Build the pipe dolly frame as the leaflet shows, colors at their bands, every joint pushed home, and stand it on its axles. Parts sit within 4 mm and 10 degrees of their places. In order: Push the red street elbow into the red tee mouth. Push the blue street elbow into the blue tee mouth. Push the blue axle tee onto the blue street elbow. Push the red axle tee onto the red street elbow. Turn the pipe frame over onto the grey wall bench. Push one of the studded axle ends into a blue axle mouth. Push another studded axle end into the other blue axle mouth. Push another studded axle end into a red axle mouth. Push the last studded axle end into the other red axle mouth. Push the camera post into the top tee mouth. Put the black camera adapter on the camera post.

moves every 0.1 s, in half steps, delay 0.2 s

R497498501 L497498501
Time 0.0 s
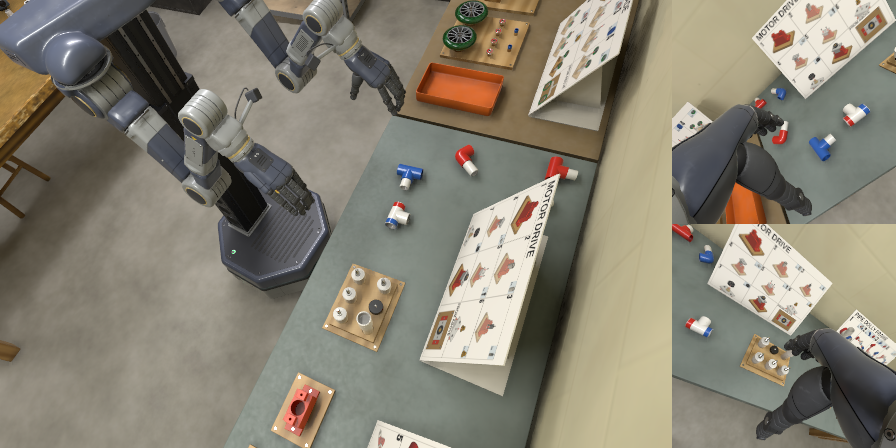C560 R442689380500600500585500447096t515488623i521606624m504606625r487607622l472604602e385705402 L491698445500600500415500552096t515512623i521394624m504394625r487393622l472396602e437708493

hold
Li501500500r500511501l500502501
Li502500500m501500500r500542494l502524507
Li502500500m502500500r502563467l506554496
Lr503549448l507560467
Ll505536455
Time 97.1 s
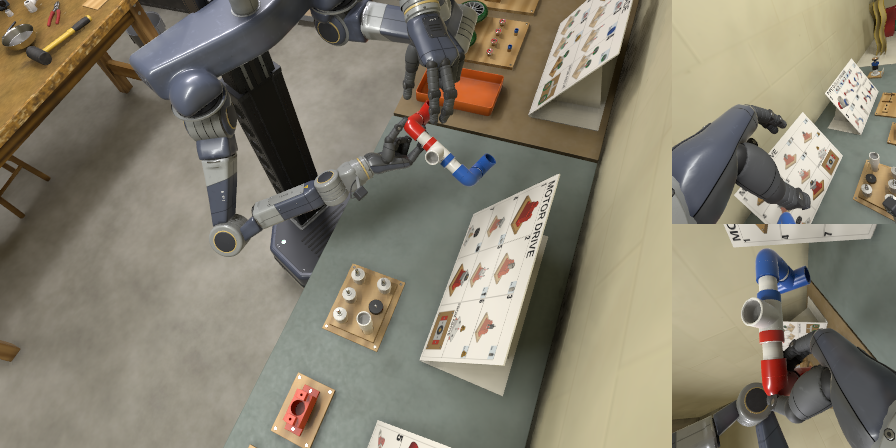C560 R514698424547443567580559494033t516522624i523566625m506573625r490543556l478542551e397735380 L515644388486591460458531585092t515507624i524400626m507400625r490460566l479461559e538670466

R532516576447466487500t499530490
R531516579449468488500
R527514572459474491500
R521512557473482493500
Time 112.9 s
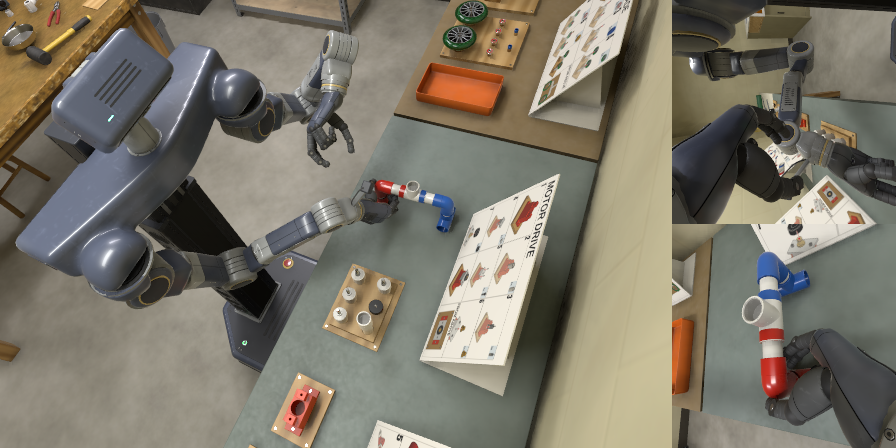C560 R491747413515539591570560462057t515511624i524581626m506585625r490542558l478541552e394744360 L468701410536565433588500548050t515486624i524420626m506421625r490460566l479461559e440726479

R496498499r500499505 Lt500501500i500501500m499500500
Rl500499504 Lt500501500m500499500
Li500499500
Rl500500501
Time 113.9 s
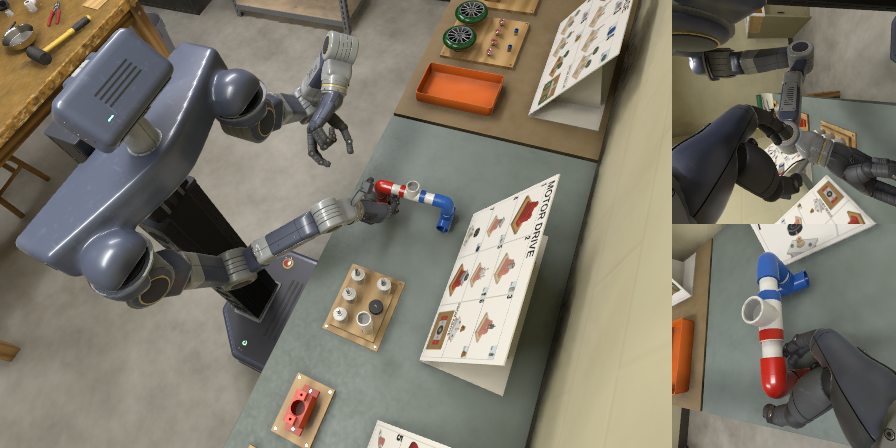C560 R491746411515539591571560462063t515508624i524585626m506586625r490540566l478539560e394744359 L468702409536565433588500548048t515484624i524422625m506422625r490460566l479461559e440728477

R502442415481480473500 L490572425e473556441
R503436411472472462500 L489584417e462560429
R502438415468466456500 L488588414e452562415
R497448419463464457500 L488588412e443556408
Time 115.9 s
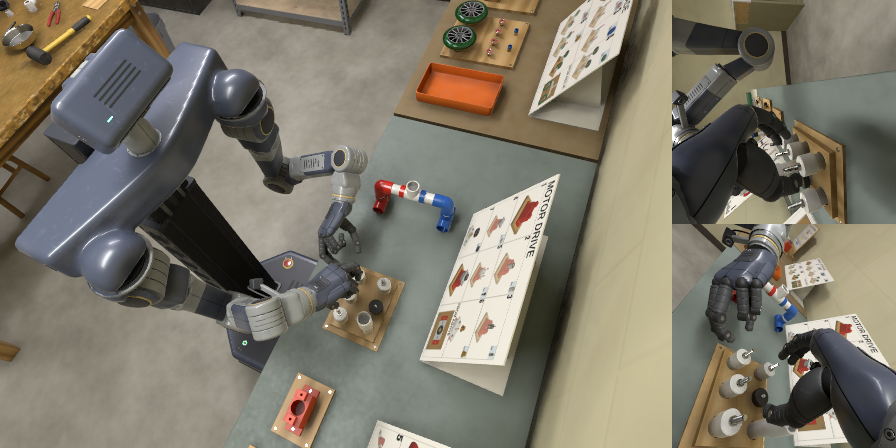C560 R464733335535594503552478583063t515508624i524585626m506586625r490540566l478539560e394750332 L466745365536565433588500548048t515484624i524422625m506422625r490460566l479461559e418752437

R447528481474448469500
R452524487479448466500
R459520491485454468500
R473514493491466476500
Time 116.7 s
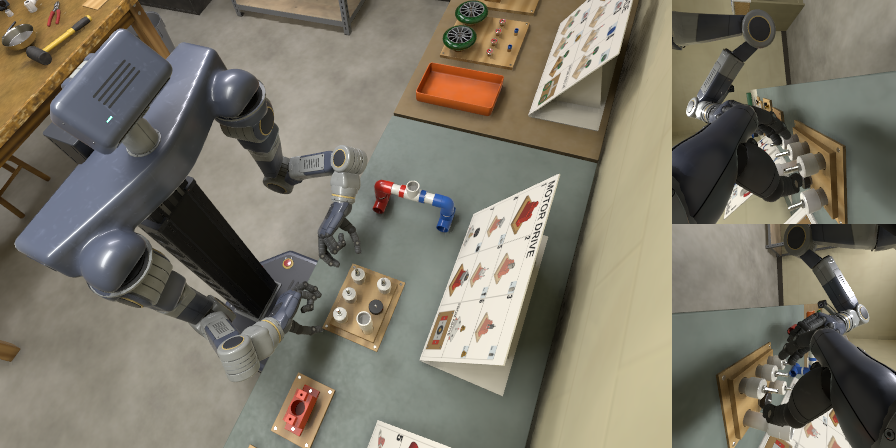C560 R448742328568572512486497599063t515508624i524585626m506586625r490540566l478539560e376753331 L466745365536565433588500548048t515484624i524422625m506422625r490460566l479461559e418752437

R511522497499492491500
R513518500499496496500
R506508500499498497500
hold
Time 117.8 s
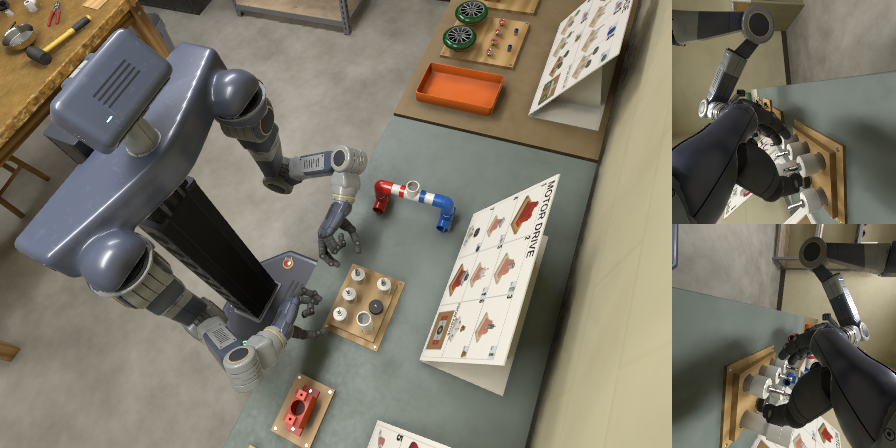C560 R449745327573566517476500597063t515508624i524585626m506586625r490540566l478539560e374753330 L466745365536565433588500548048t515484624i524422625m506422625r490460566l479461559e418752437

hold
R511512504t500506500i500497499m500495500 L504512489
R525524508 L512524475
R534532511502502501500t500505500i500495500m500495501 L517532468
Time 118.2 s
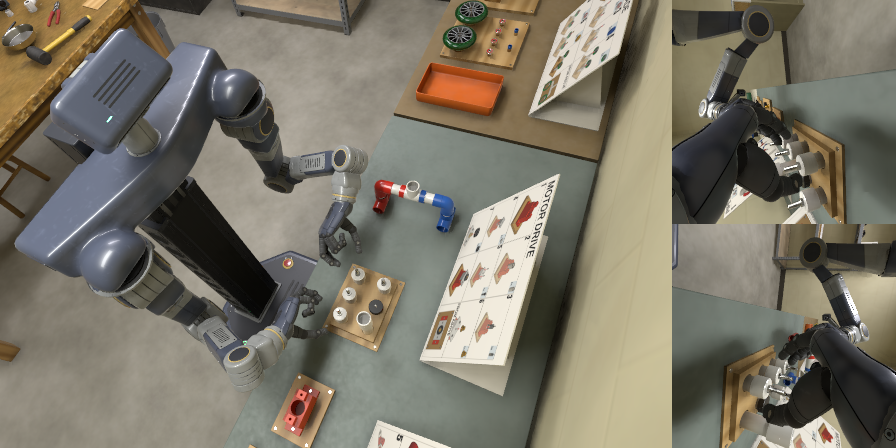C560 R450746328573566517477501597062t515508624i524585626m506586625r490540566l478539560e374753330 L467746365536565433588500548048t515484624i524422625m506422625r490460566l479461559e418752437

R537534510t499500500i500499500m500499500 L519534466501502498500
R530528510t500507500i500496500m500497500l501500499 L516526471
R519518506t500502500l501500500 L509518480
R508508502t501507500i500496500m500496500l500500499 L503508490
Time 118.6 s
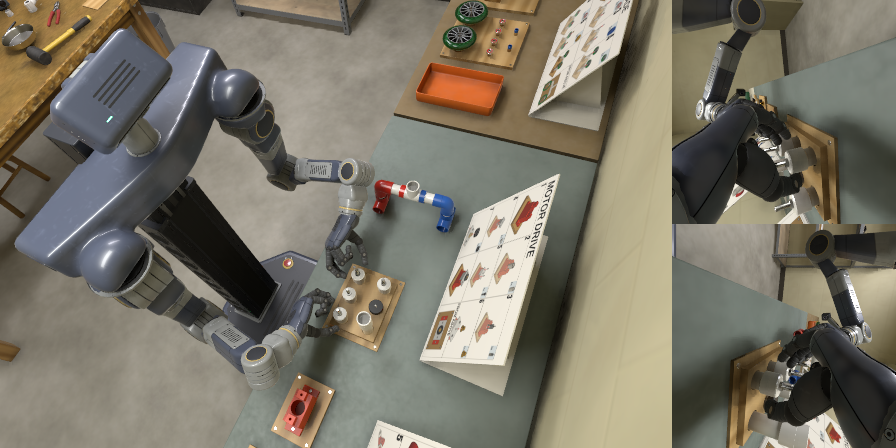C560 R458753330573566518477499597052t515513624i524581625m506581625r490540566l478539560e374753330 L471753358535566433589499547048t515484624i524422625m506422625r490460566l479461559e424751441

Rt500499500i500499500m500499500l500500501
Ri500501500
Ri500501500
Rt500504500i500496500m500496500 Lt500496500i500504500m500504500
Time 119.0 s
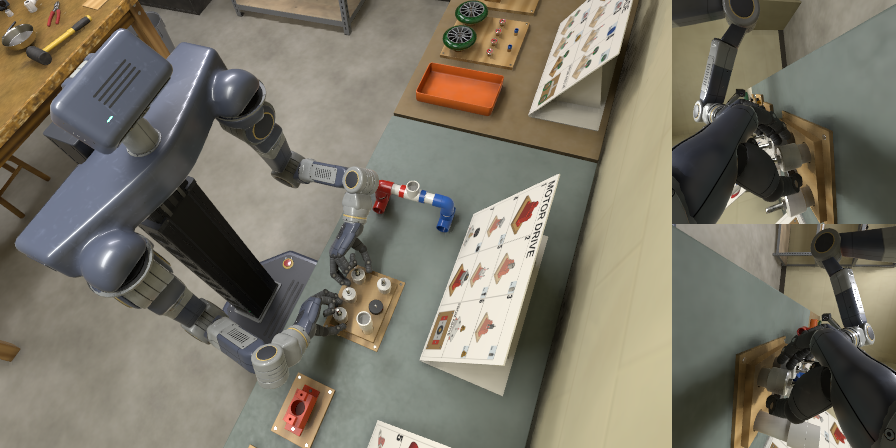C560 R460755330573566517477500597046t515516624i524578625m506578625r490540566l479539560e374753330 L472755356536565433588499547048t515484624i524422625m506422625r490460566l479461559e424751441

Lt500495500i500505500m500505500
Rt500505500i500496500m500496500l500500499 Li500505500m500505500
Rt500504500i500496500m500496500 Lt500496500i500505500m500505500
Rt500504500i500496500m500496500 Lt500497500i500505500m500505500
Rt500504500i500496500m500496500 Lt500497500i500505500m500505500
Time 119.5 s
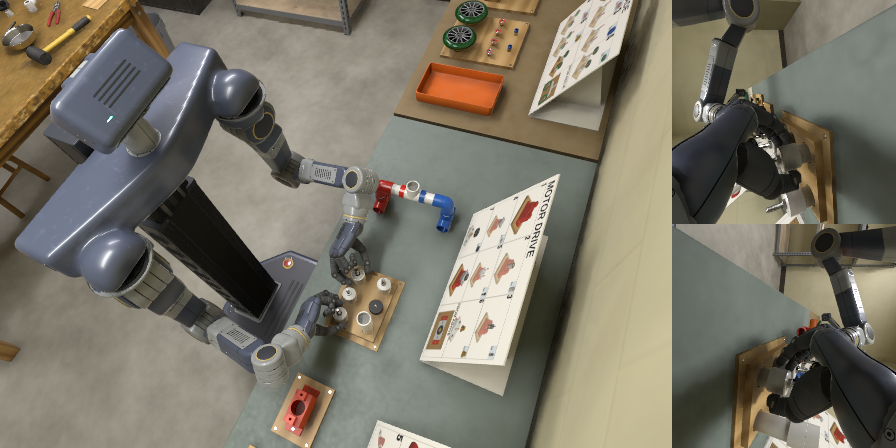C560 R460755330573566517477500597037t515521624i524573625m506573625r490540566l479539560e374753330 L472755356536565433588499547038t515480624i524427625m506427625r490460566l479461559e424751441

Rt500504500i500496500m500496500 Lt500497500i500505500m500505500
Rt500499500i500496500m500496500 Lt500496500i500505500m500505500
Rt500505499i500499500m500498500 Li499502499m500502499
Rt501518495i499494498m500494497r500501498l500500498 Lt501482496i499507498m500507497r500500498l500500498
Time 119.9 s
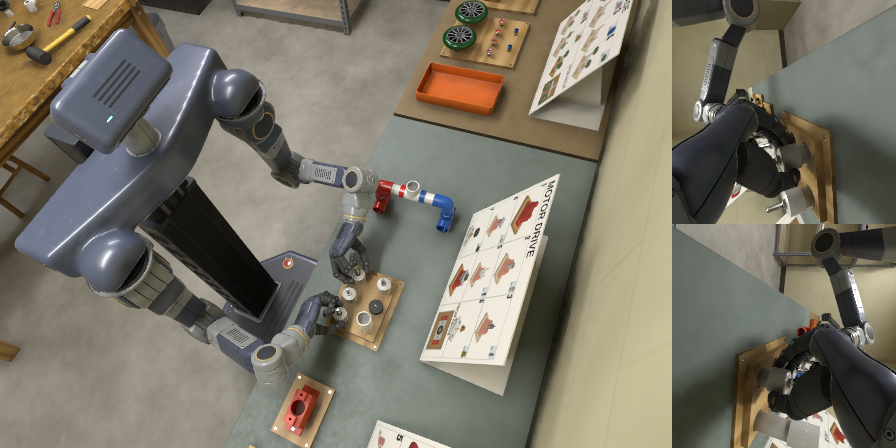C560 R459755330573566517477500597030t515523625i524568625m506568625r490540566l479539559e374753330 L472755356536565433588499547030t515478624i524433626m506433626r490460566l479461559e424751441

Rt503531490i498489497m500489495r500500497l501500497 Lt503471491i498512496m499512495r500500497
Rt503532489i498485496m500485494r500500497 Lt503468488i498515495m499514494r500500497l500500497
Rt503531489i498484495r500500497l501501497 Lt504468488i498517495m499516494r500500497
Rm499484494r500500497 Lr500500497l501499498
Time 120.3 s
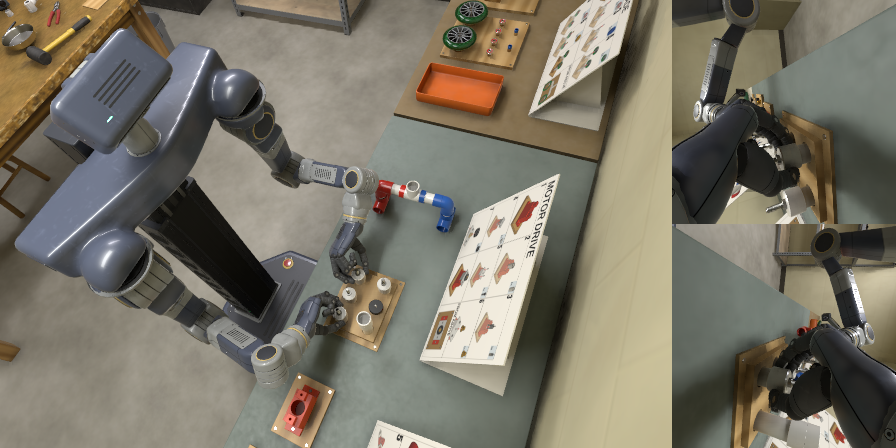C560 R460755330573566517477500597027t515527624i523568625m506569625r490540563l479539557e374753330 L472755356536565433588499547027t515475624i524433625m506433625r490460563l479461557e424751441

Rr500500497l500501498 Lt503469489r500500497l501499498
Rt503531488r500501497l500500498 Lr500500497l500499498
hold
R499496502r500501498l500501498 L499498502r500499497l500500498
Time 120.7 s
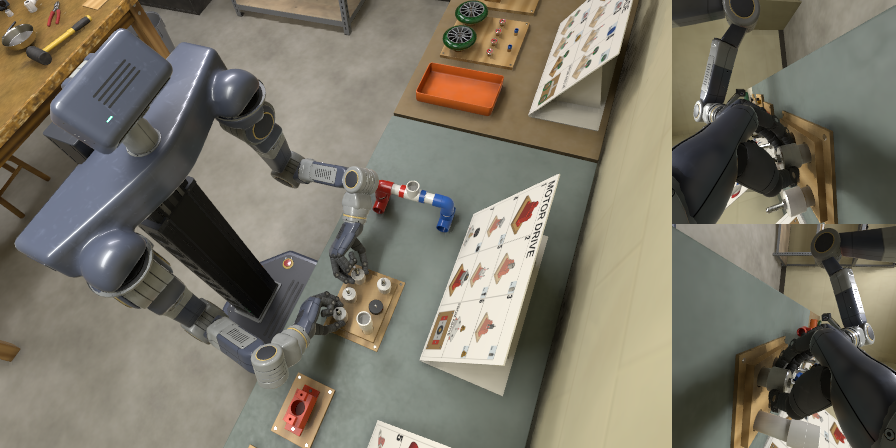C560 R459755330573566517477500597026t515526624i523568625m505568625r490540559l479540554e374753330 L472755356536565433588499547026t515475624i524434625m506434625r490460560l479460554e424751441

R499476502 L499480502
R501450503502502501500 L503458503499498502500l500499498
R504420506512512508500r500501499l500501499 L524442516498488512500
R512396508522526517500 L548434532499478523500r499499499l500499499
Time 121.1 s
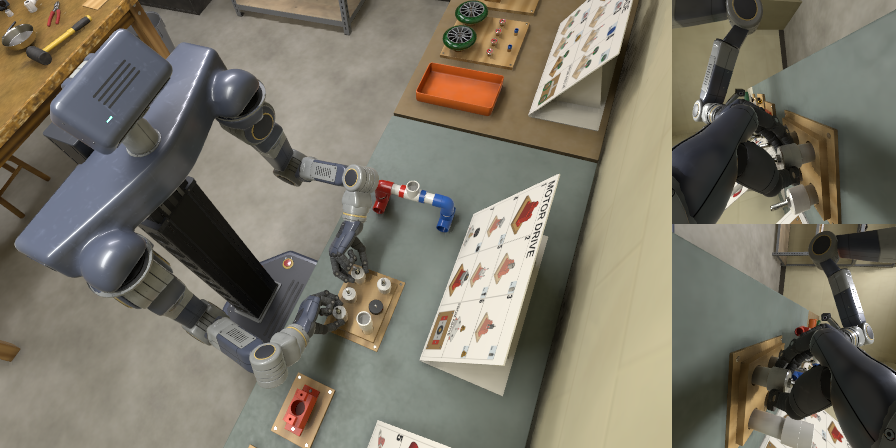C560 R460749330573566517478499598026t515527624i523568625m505568625r490541557l478541552e376753328 L472750356536566434588500547026t515475624i524434625m506434625r490459557l479459552e429750443

R517384512531536527500 L568434543497470535500
R522386517538542531500r499501499 L580440547497462543500
R534404526540546532500 L580448547497458547500e549470530
R548426534540546532500 L574454545497456547500e540472527
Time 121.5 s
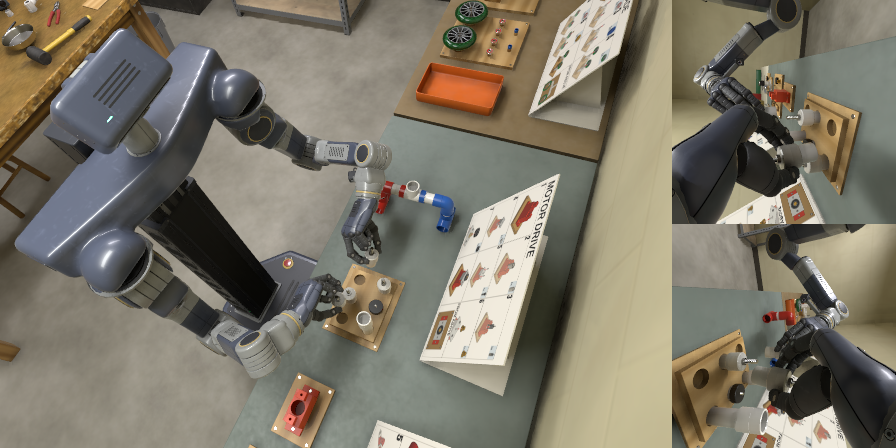C560 R463726333564575515505476597026t515527624i523568625m505568625r490542556l478542551e390750319 L486737365532574441573521565026t515475624i524434625m506434625r490458556l478458551e443744451

R561462540540546532500 L571462546498456546500e529478522
R569496545540548532500 L567468547498456546500e524480518
R569520545540548532500 L562474547497456547500e519480519
R566532544540546532500 L562478549497456547500
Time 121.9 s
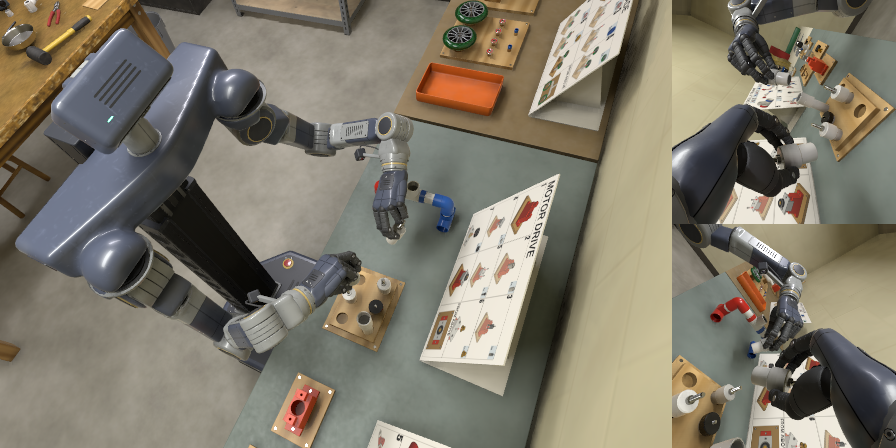C560 R476717342549585519546456577026t515527624i523568625m505568625r490543556l478542551e400747319 L502728376522583448536542583026t515475624i524434625m506434625r490458556l478458551e450738456

R562542541540546532500 L559482551498458546500
R561548539540548532500 L556486554498458546500
R562552537540548532500 L556490556500456546500
R562556537540548532500 L554494560500456546500
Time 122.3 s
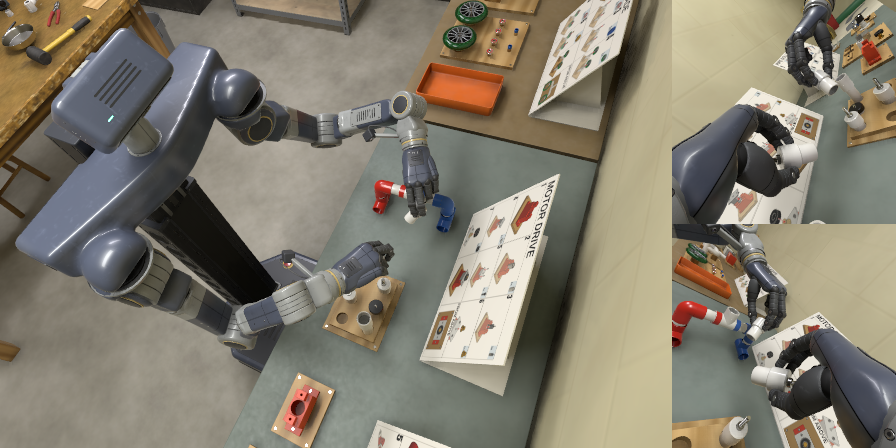C560 R491725352536588531579454541026t515527624i523568625m505568625r490543556l478542551e400748324 L516725387506587451490549587026t515475624i524434625m506434625r490458556l478458551e454734460

R561558539538548531500 L553498563498458546500e511476525
R562562541538546533500 L553504565497458547500e510474526
R568568543540546534500 L553510570497456547500e510476522
R571574546538548531500 L554516574500456546500e510476520
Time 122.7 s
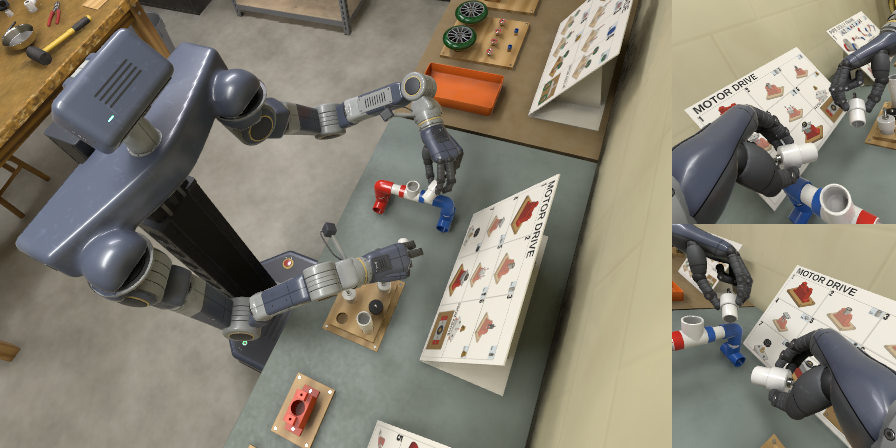C560 R505737361527584546595470498026t515527624i523568625m505568625r490543556l478542551e402747329 L528725401490586450447538575026t515475624i524434625m506434625r490458556l478458551e456729465

R569578547533542527500 L555528578500458546500e513474517
R561576545526534523500 L553544578499460544500e513478513
R540566532517522514500 L542572558498464537500e506494502
R517552520 L526596529501472530500e499512489
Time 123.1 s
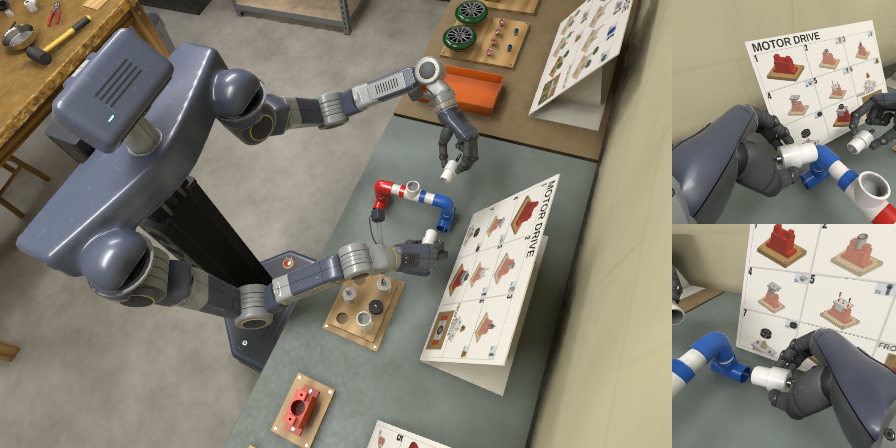C560 R520752372526576559593496464026t515527624i523568625m505568625r490543556l478542551e410743336 L540731418478579443416514552026t515475624i524434625m506434625r490458556l478458551e459724469

R502532507t502530488 L505602497501484515500e490526480
L492592474
L486570472
L490548480
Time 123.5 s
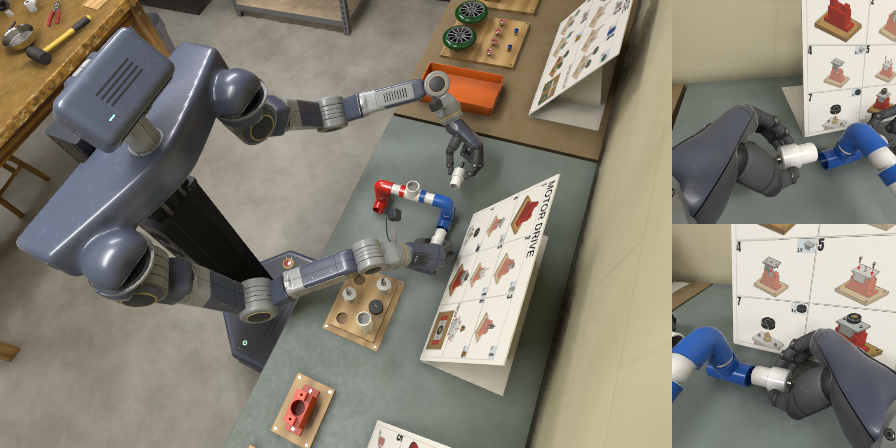C560 R523759376527575560592499460026t515527624i523568625m505568625r490543556l478542551e410742338 L543753420475575439408501540026t515475624i524434625m506434625r490458556l478458551e456729465

L494524492
L495506496
L496496499
hold
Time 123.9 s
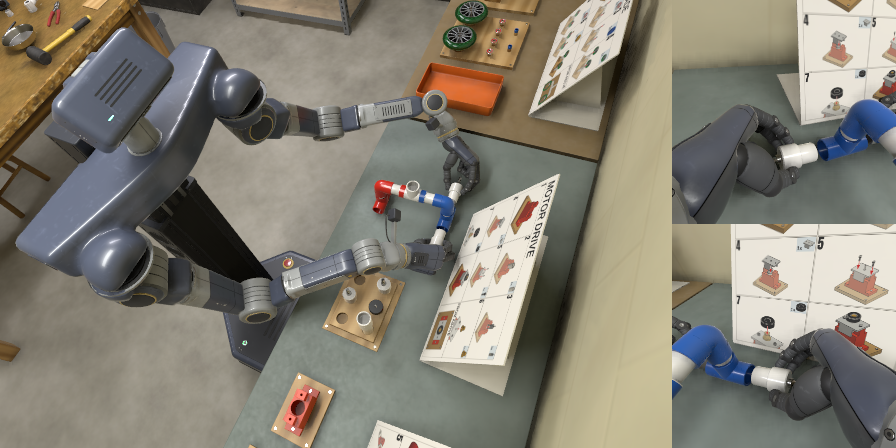C560 R523759375527575560592499460026t515527624i523568625m505568625r490543556l478542551e410742338 L542760417475576440408502540026t515475624i524434625m506434625r490458556l478458551e454732463

hold
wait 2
R497498497 L497496497
hold
hold
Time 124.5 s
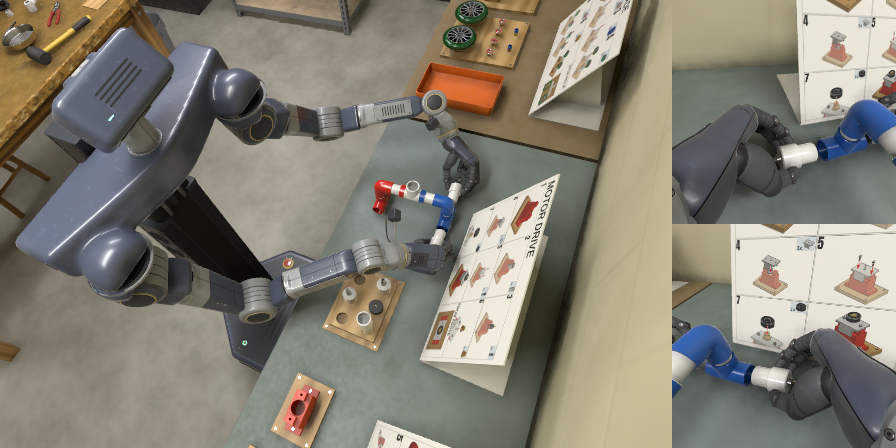C560 R523759375527575560592499460026t515527624i523568625m505568625r490543556l478542551e410743338 L542759417475576440408502540026t515475624i524434625m506434625r490458556l478458551e454732463

hold
R500506506507502498500 L494506492494500504500
R501514509511504497500 L492514485491500508500t505469488i497517494m500516493r500499500
R501510509509502497500 L491510482
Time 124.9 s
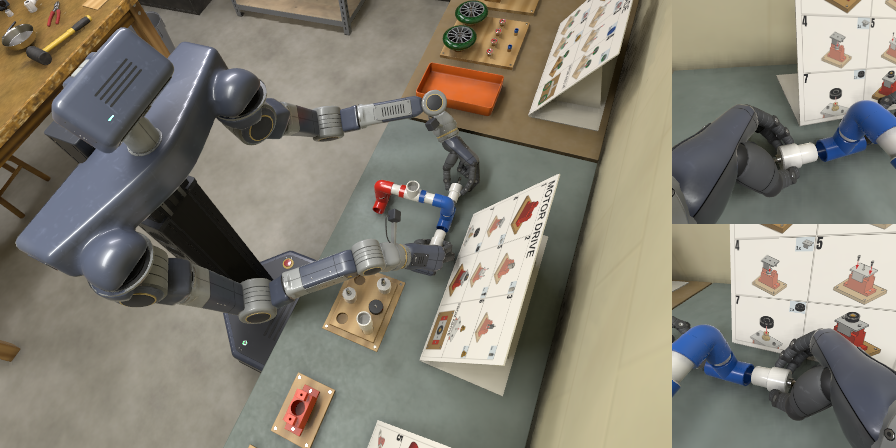C560 R523760376528574561592499460026t515527624i523568625m505568625r490543556l478542551e410743338 L541760416474574438408501540026t515475624i524434625m506434625r490458556l478458551e454732463

R501500509 L492502487
R501498509 L493498489
R503496509 L493496489
R504498514 L492496485
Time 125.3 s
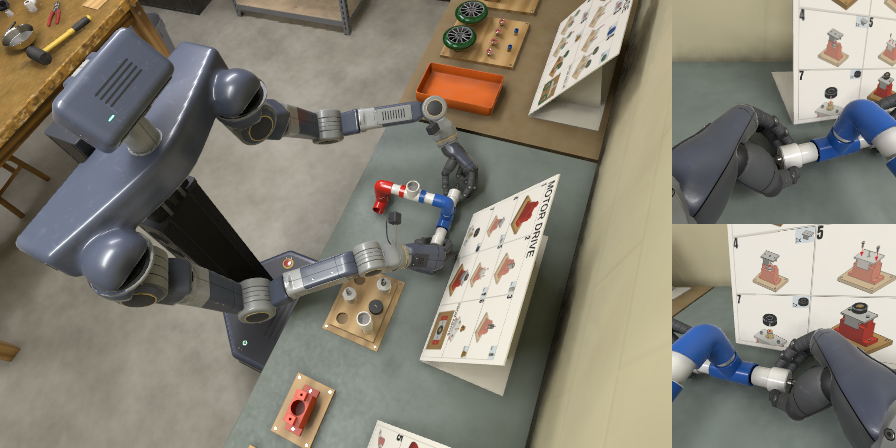C560 R524761378529571564591500459026t515527624i523568625m505568625r490543556l478542551e410743338 L540761413472572437408500540026t516475624i524434625m507434625r490457556l478458551e454733461

R504498514 L490498484
R501498509 L493498489
hold
hold
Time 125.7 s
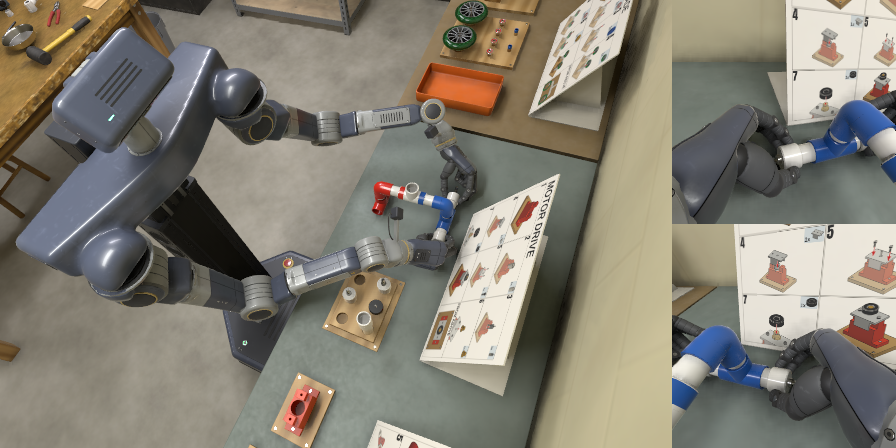C560 R525761381529571564591500459026t514527624i523567625m505568625r490543556l478542551e411742339 L539761411472572437408500540026t516475624i524434625m507434625r490457556l478458551e453735460

hold
R497498497 L494498492
L492498487t503469488
R497498501 L492498487
R500498506 L493496489
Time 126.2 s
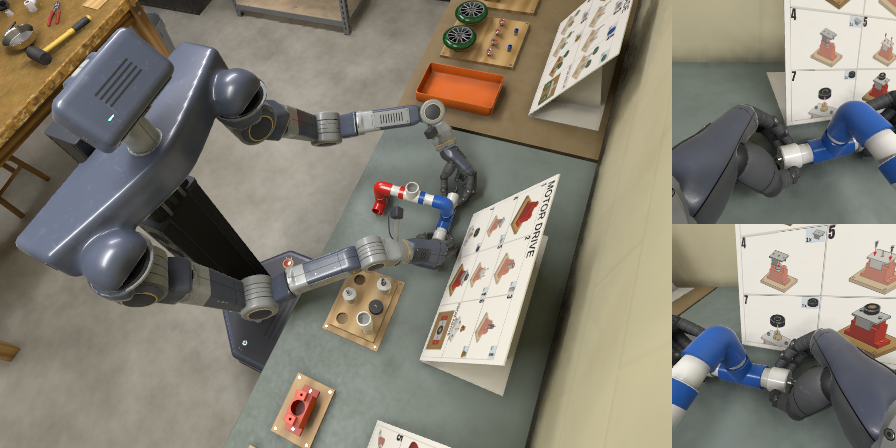C560 R525761381529571564591500459026t514527624i523567625m505568625r490543556l478542551e411742339 L538761410472572437408500540026t516475624i523434625m507434625r490457556l478458551e452735460

R501498509 L494496492
L494498492
R499498508
hold
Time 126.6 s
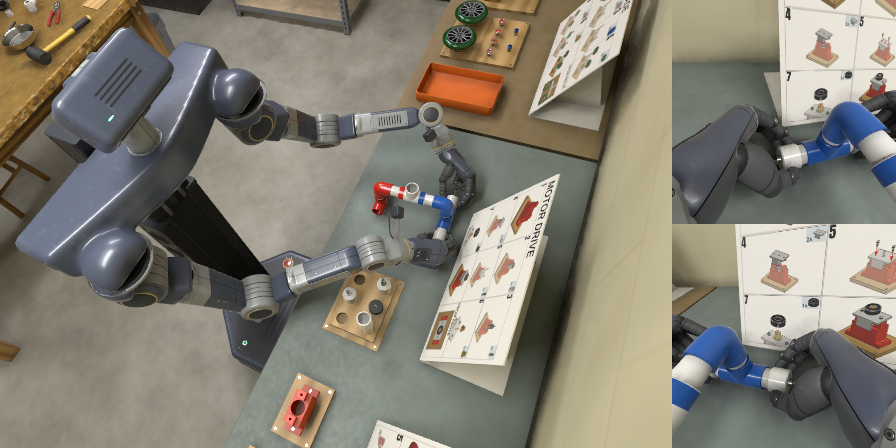C560 R526761381529571564591500459026t514527624i523567625m505568625r490543556l478542551e412742340 L538761409473573437408500540026t515475624i523434625m507434625r490457556l478458551e452736460

R498498506
Rt505530489 L492498491
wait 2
R497498503 L495498496
R494498498 L497498501
R495498496 L499498502
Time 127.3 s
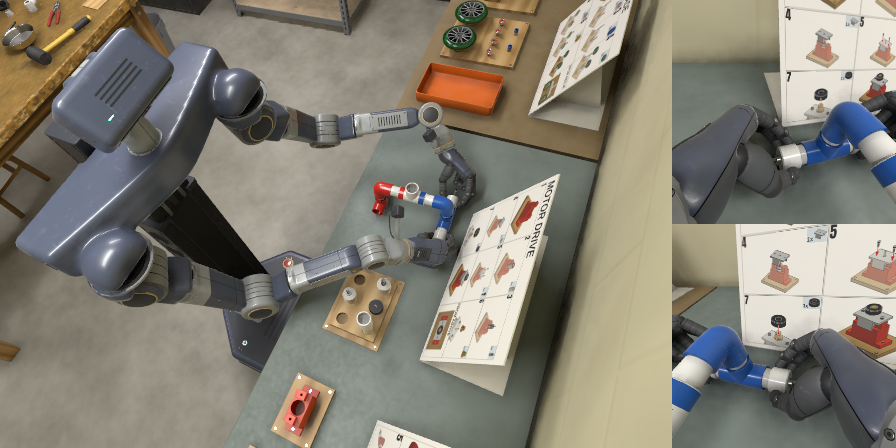C560 R526761381529571564591500459026t514527624i523567625m505568625r490543556l478542551e412742340 L538761409473573437408500540026t515475624i523434625m507434625r490457556l478458551e452736460

R496498494 L499498504
R496498494
hold
hold
Rt502516496i499492498m500492497 Lt501483496i499508498m499508497
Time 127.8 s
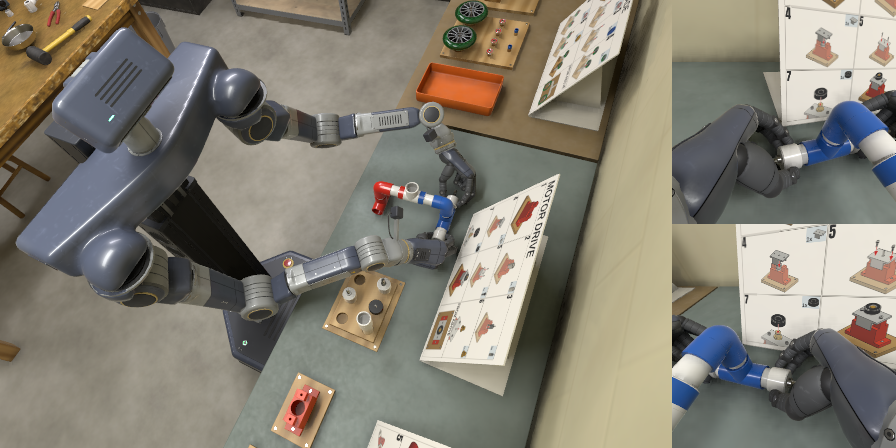C560 R525762381529571564591500459027t515526624i524567625m505568625r490543556l478542551e411742339 L538761409472572437409500540027t515476624i524434625m507434625r490457556l478458551e452735460

Rt499500500i500499500m500499500 Lt499500500i500501500m500501500
Rt500499500i500502500m500501500 Lt500501500i500499500m500499500
Rt500498500i500503500m500503500 Lt500502500i500497500m500497500
Rt500498500i500504500m500504500 Lt500502500i500496500m500496500
R497498497t500492499i500508500m500508500r500499502l500499501 Lt500506500i500492500m500492500r500501502l500501501
Rt500492500r501497503l501498505 L498498499t500507500i500492500m500491500r500503503l500500503
